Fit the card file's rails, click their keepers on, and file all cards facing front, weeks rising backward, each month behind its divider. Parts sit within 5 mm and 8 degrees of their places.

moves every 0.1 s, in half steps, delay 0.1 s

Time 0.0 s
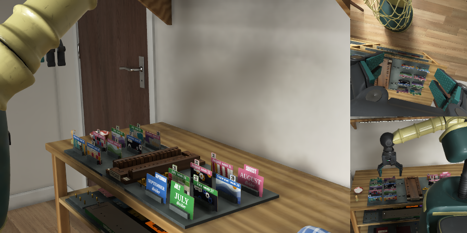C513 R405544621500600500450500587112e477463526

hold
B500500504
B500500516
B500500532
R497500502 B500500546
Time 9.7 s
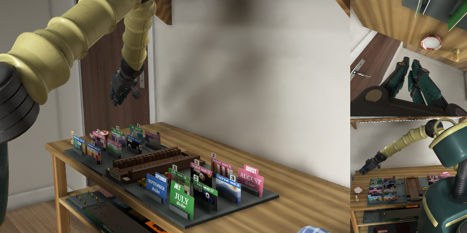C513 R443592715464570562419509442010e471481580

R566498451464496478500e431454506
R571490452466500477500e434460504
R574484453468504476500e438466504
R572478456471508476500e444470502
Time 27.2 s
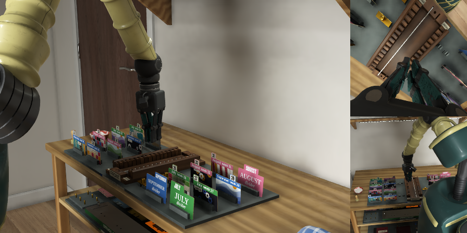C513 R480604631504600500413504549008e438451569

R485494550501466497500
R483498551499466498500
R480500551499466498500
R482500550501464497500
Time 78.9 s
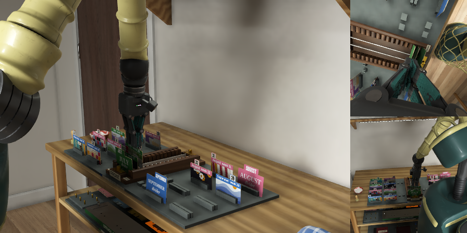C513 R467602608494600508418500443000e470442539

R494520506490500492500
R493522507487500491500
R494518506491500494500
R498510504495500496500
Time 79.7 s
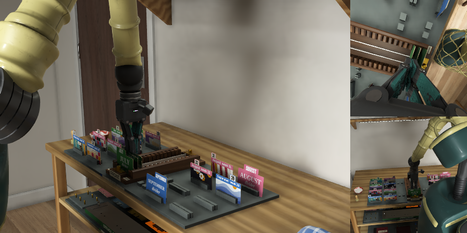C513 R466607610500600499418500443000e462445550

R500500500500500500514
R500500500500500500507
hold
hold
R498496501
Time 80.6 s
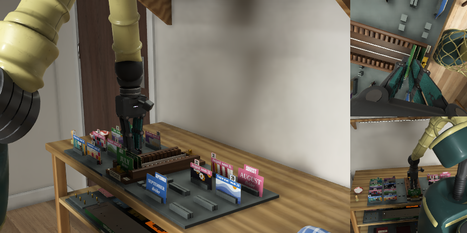C513 R466603610500600500418500443013e462442547

R476472596
R473486603
R474494604
R474500604
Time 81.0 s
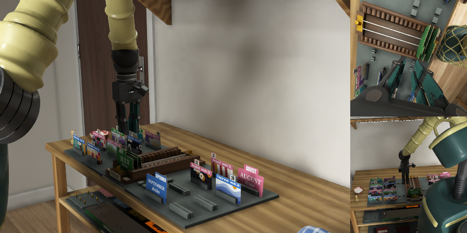C513 R461596629500600499418500443024e458445553

R474504604
R474506604
R474506604
R474506604503500501500
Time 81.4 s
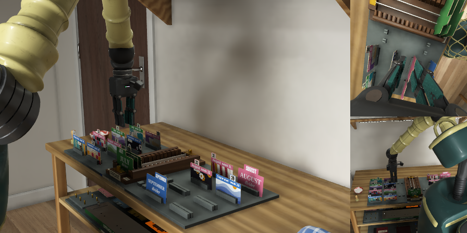C513 R455596653500600499418500443024e455455566

R474510604
R475514602
R477522591
R483528573
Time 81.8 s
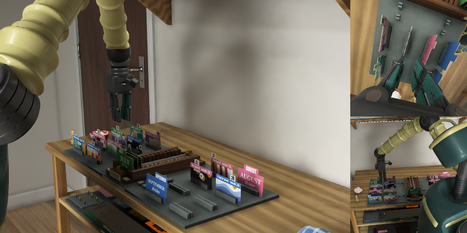C513 R449599676500600499418499443024e450468580

R491526541
R500518514
R501508502
R499502498
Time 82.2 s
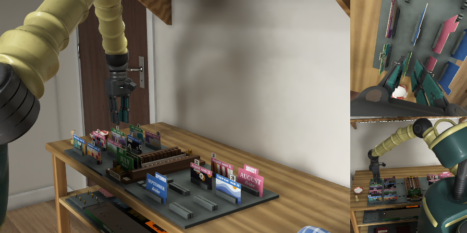C513 R447604686500600499418500443024e448477587

hold
hold
R500510500
R500520500
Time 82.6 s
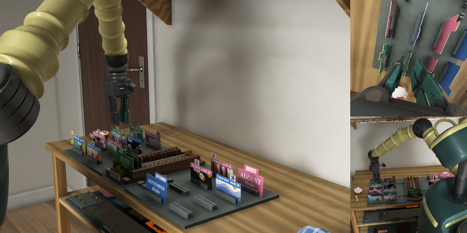C513 R447604686500600500418500443024e448477587

R501524502
R501524502
R500520500
R500514500
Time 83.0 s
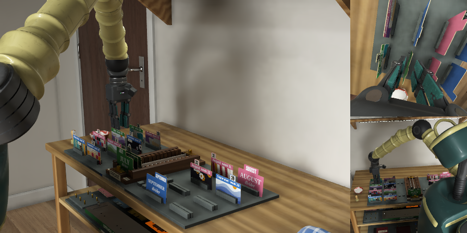C513 R447609687500600500418500443024e448480589

R500508500
hold
hold
R500498500500500500476
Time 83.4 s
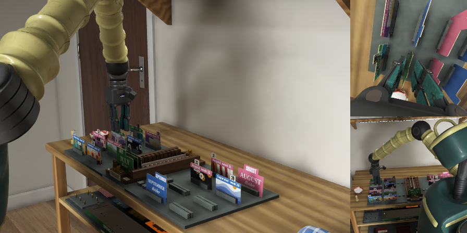C513 R447611687500600500418500443024e449481590

hold
hold
hold
hold
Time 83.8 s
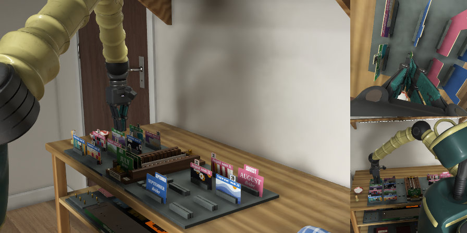C513 R447611687500600500418500443000e449481590

hold
R500496500
R499478498
R499458498
R500434496
R504422488
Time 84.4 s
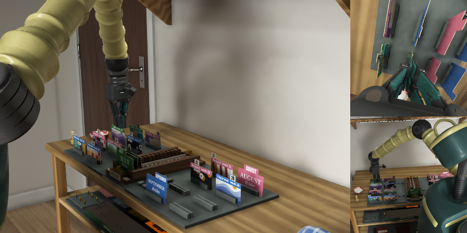C513 R447606686500600500418500443000e448478588

R512428459497500499500
R522444427496500498500
R528466406496500498500
R530486398494500499500
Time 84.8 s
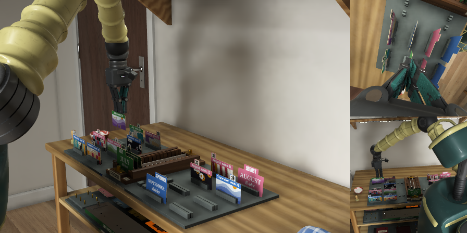C513 R451590675501600499418501443000e450461575

R531500397494500499500e526452443
R533504396494500499500
R532508394493500497500
R530508395495500496500
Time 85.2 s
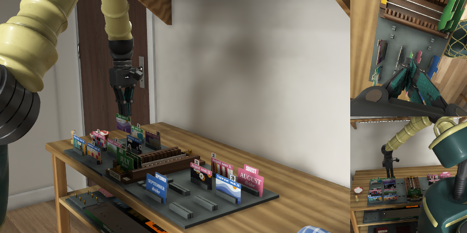C513 R458590652503600497418500443000e454451562

R531510397495500496500
R533510396
R531512397494500499500
R531514400493500497500
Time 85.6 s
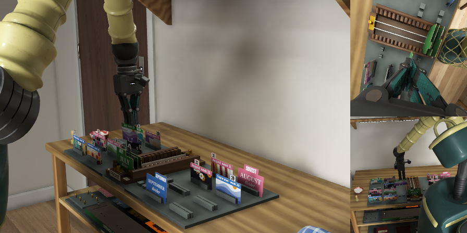C513 R464592632505600494418501443000e456445554

R527518409
R523518424
R515518453
R506514480
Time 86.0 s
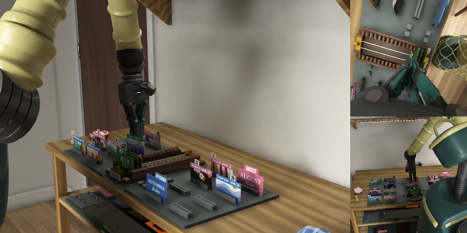C513 R470596610506600492418500443000e459440545

R500508496
R500502500499500498500
hold
hold
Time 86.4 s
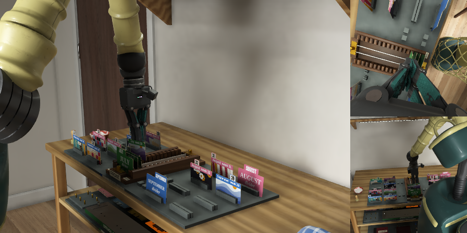C513 R471598609506599491418500443000e458440546

R500510500
R503518501
R501518502
R498514504
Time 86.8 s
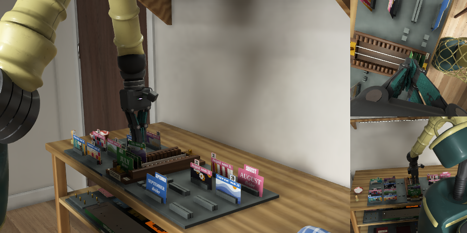C513 R471600609506599491418500443000e458442548

R497512502504500502500
R502514499505500504500
R506520494509500506500
R506522491512500507500
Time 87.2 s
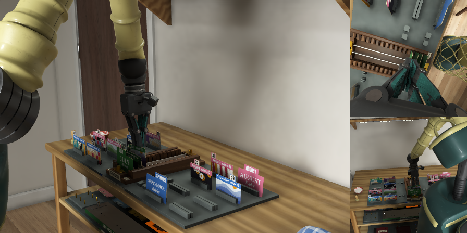C513 R471603609505600493418500443000e461443549

R505518492509500506500
R502512496504500502500
R501508497502500499500
hold
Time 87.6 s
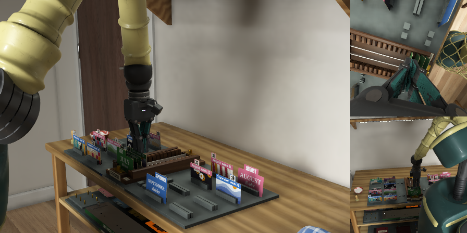C513 R472607608500600499418499443000e468445546

hold
hold
R502498499500500500514
R500498500500500500507
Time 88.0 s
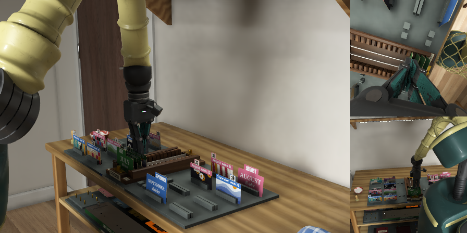C513 R472607608500600500418500443000e468445546

hold
hold
R500490500
R500472500
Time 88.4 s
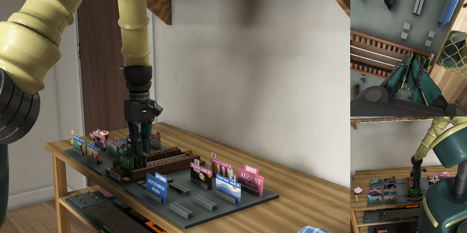C513 R472607608500600500418500443013e468445546

R498454515
R496442545
R494448573498500501511
R493470593
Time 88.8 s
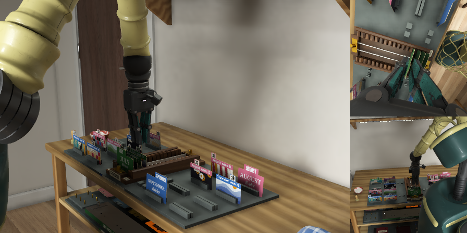C513 R472598612500600500418500443013e466442542

R492492602500500500500
R491502605
R492508602
R492510602
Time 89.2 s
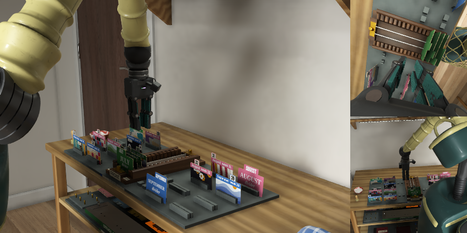C513 R470594637500600499418499443024e465450556

R492512602
R492514602
R492514602
R493512604
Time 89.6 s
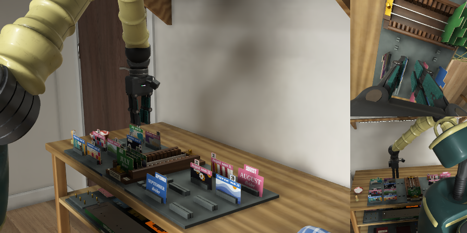C513 R468597657500600499418499443024e464459566

R493514604
R492516602
R494518594
R493520583
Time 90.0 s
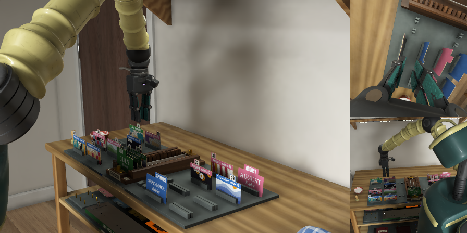C513 R467600680500600499418499443024e461474580

R496518560
R499514532
R499510510
hold
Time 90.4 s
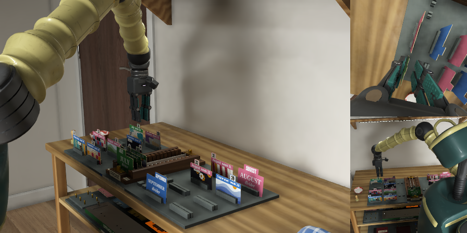C513 R466604693500600499418499443024e458486589

hold
hold
R500510500
R500518500
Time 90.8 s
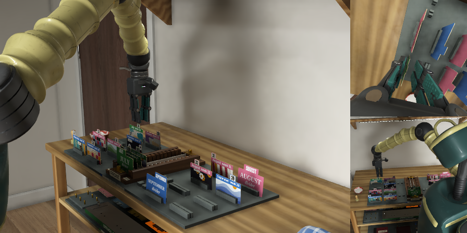C513 R466604693500600500418500443024e458487589

R501526502
R501524502
R498520501
R498514501
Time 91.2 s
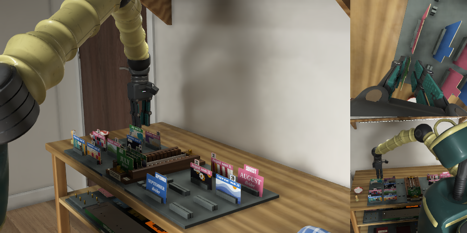C513 R466610694500600500418500443024e459490591

R500508500
hold
R500498500500500500476
hold
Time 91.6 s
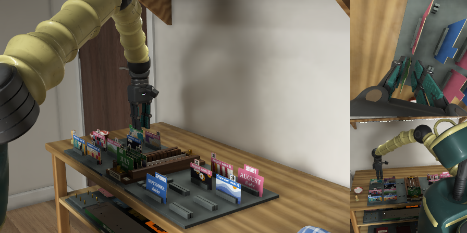C513 R466611694500600500418500443024e459490591

hold
hold
hold
hold
R500498500
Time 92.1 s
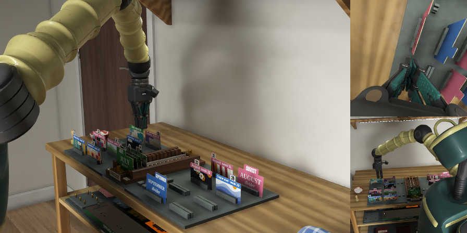C513 R466611694500600500418500443000e459490591

R500480500
R499460498
R500436496
R501422490
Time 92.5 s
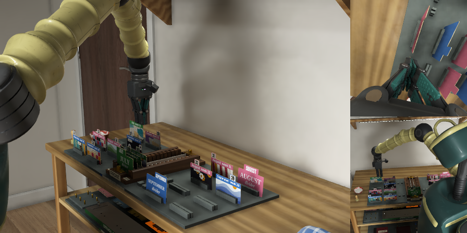C513 R466605694500600500418500443000e458488590

R504426462
R507440429497500499500
R512458407496500498500
R514476399494500499500e516430440
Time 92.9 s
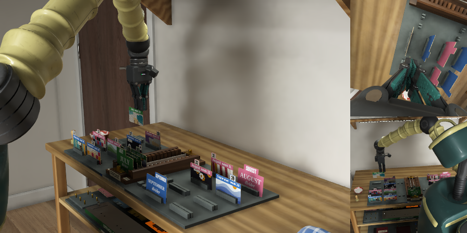C513 R467590683501600500418501443000e459473581

R513490397494500499500e519440440
R514498396494500499500
R515500393493500497500
R513500394
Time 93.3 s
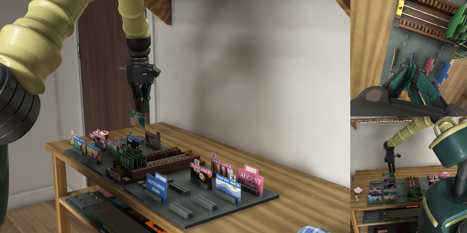C513 R470588660502600497418500443000e462459567

R513504394496500498500
R513504394494500499500
R513504394493500497500
R513506394
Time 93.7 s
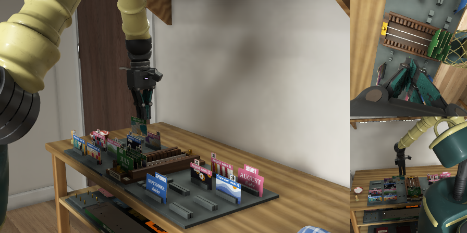C513 R474589634505600494418500442000e462446552

R513510397496500498500
R514516399496500498500
R512526411496500498500
R509532432
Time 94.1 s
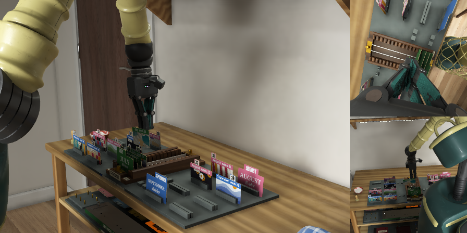C513 R476592614506600493418501442000e462441544

R505526463497500499500
R501518490
R500510500
hold
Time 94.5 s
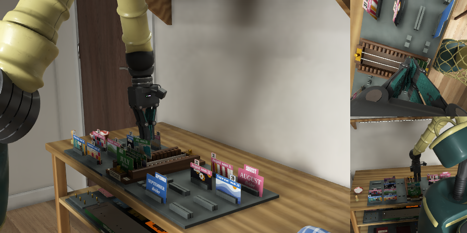C513 R477597607506599491418500442000e463441543

hold
R498510501
R497520502
R496520505
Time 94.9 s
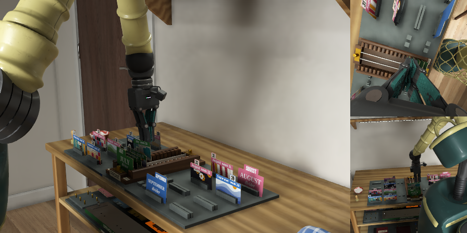C513 R477599607506599491418500442000e463442545

R496514505500502500500
R498512501504502502500
R501516497507500503500
R505522492509500506500
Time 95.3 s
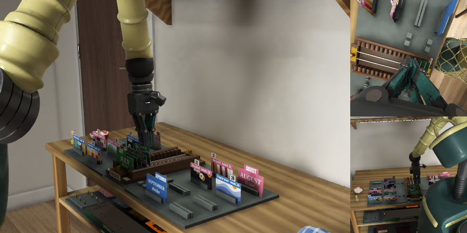C513 R477603607505600494418500443000e465444546

R506524491510500508500
R506520494508500505500
R502512496507500503500
hold
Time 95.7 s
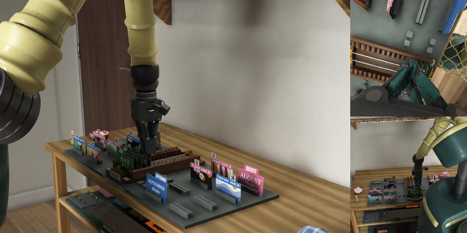C513 R478607606500600500418500443000e472446544

R500502500
hold
hold
R500500500500500500514
R500500500500500500507
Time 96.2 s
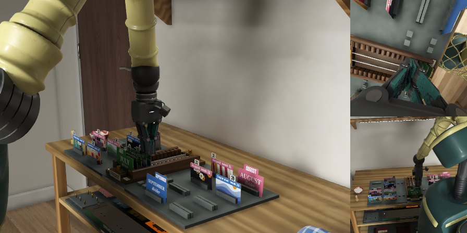C513 R478607606500600500418500443000e472446544

hold
hold
R498496501
R500478500
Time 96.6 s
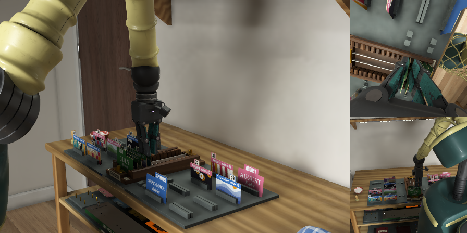C513 R478607606500600500418500443013e472446544

R505460497
R529446486
R558444475500500500511
R583462466
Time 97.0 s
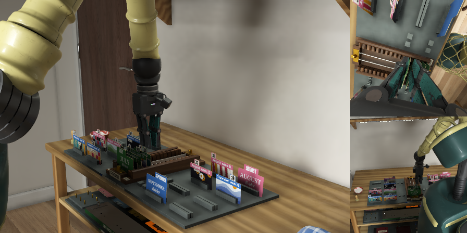C513 R481599605500600500418500443013e473442537

R596484460
R598500461
R598508461
R597512459
